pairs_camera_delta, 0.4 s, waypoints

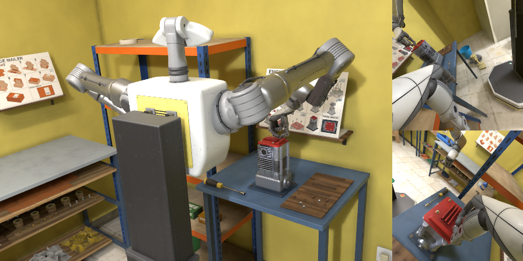R 378 29 1671, 14 97 21, -85 1 53, 0, tips 18 41 123, 20 61 123, 7 47 75, -11 45 66. L -135 178 1747, 8 95 31, -93 -4 36, 74, tips 9 10 133, 16 -112 134, 6 -47 81, -11 -43 72. Base. Camera 817, -8 -95 -31

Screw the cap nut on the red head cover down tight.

R: position x=+0 y=+0 z=-1 rotation rx=+5.4 ry=+36.6 rz=+8.2 thumb thumb_x=+1 thumb_y=+14 thumb_z=-6 index index_x=+1 index_y=-12 index_z=-5 middle middle_x=+0 middle_y=+1 middle_z=-2 ring ring_x=+0 ring_y=+0 ring_z=-1 | L: position x=+0 y=+0 z=+0 grip=+1 thumb thumb_x=+0 thumb_y=+0 thumb_z=+0 index index_x=+0 index_y=+0 index_z=+0 middle middle_x=+0 middle_y=+0 middle_z=+0 ring ring_x=+0 ring_y=+0 ring_z=+0 | base forward=+0 left=+0 turn_left=+0.0
